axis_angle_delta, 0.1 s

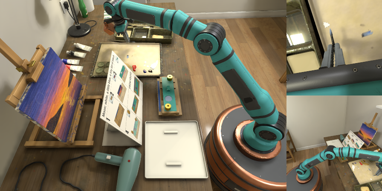R 724 -661 60, -24 8 -97, 32 95 0, 6. Base. Camera 811 361 763, -10 -62 -78, -98 21 -4

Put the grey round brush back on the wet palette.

position: 0.6 -0.7 -3.0; rotation: 0.46 0.88 0.10 2.7; gripper: 0.0
